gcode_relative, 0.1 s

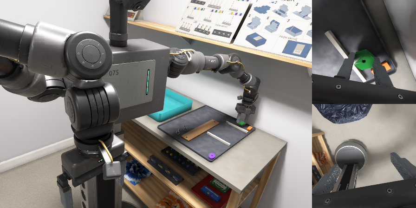R 422 -259 348, 0 0 -100, 13 -99 0, 110. L 151 866 42, 0 1 -100, 63 78 0, 39. Base. Camera 741 -393 733, -68 59 -44, 62 78 9

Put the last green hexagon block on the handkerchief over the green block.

T2 G91 G1 X-11.8 Y-12.3 Z6.6 A0.0 B0.0 C0.0 S31.2
